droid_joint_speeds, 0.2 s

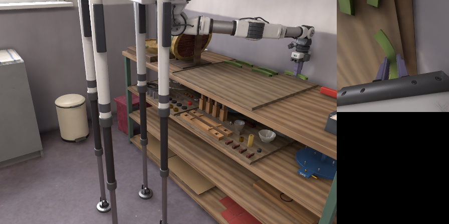R joints 33 87 -95 41 -88 84 -93, 923 -147 873, 1 0 -100, 98 21 1, 19. Torso joints 672. Base. Camera -346 -1252 1365, 36 82 -44, 92 -40 2

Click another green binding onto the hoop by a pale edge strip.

[0.47, 0.23, 0.06, 0.83, 0.06, 0.16, 0.35, 0.91, 0.000, 0.000, 0.000, 0.00]
